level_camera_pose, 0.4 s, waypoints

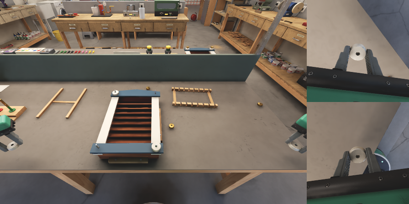R 548 458 236, 1 100 1, 51 0 -86, 34. L -541 456 237, 1 100 1, -79 1 -62, 34. Base. Head 0 44. Camera 539, 0 69 72, 100 0 0
R637614309501600501551500414034 L365614309501600501421501438034 B500500500 E500500

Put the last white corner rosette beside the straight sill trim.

R612610325501600501573499432024 L390608307501600500402501481024
